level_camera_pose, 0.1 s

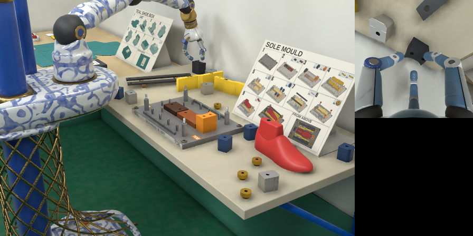R 90 578 2073, 22 97 14, -53 0 85, 48, tips 0 -32 146, 28 16 146, -28 16 147. Base. Camera 1487, -1 40 92, 100 1 0
R523644768522597514447500585048t500500500i500500500m500500500 B500500500

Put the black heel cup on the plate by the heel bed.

R523650768522597514447500585048i499500500
